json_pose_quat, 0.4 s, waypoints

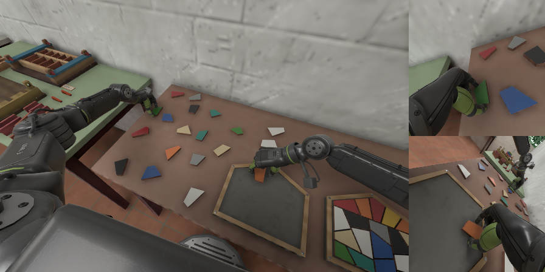R 420 -87 30, 1 1 -100, -6 100 1, 26, tips 16 18 124, 16 74 126, 6 43 68, -10 41 59, -22 40 54. L 614 457 17, 7 -24 -97, -97 -25 -1, 31, tips 15 -13 125, 15 -74 126, 6 -44 74, -10 -40 66, -21 -39 60. Base. Camera 95 25 605, 58 19 -79, 31 -95 0
{"right": {"position": [0.420, -0.087, 0.030], "rotation": [0.006, -0.030, 1.000, 0.006], "gripper": 0.026, "thumb": [0.016, 0.018, 0.124], "index": [0.016, 0.074, 0.126], "middle": [0.006, 0.043, 0.068], "ring": [-0.010, 0.041, 0.059], "little": [-0.022, 0.040, 0.054]}, "left": {"position": [0.614, 0.457, 0.017], "rotation": [0.073, 0.783, -0.609, 0.100], "gripper": 0.031, "thumb": [0.015, -0.013, 0.125], "index": [0.015, -0.074, 0.126], "middle": [0.006, -0.044, 0.074], "ring": [-0.010, -0.040, 0.066], "little": [-0.021, -0.039, 0.060]}, "base": [0.000, 0.000, 0.000]}

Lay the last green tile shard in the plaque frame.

{"right": {"position": [0.420, -0.086, 0.031], "rotation": [0.000, -0.030, 1.000, 0.005], "thumb": [0.015, 0.018, 0.124], "index": [0.015, 0.075, 0.126], "middle": [0.006, 0.044, 0.074], "ring": [-0.010, 0.041, 0.065], "little": [-0.022, 0.040, 0.058]}, "left": {"position": [0.614, 0.457, 0.019], "rotation": [0.074, 0.779, -0.614, 0.098], "gripper": 0.014, "thumb": [0.016, -0.028, 0.123], "index": [0.017, -0.059, 0.123], "middle": [0.006, -0.044, 0.071], "ring": [-0.010, -0.040, 0.063], "little": [-0.021, -0.039, 0.057]}}
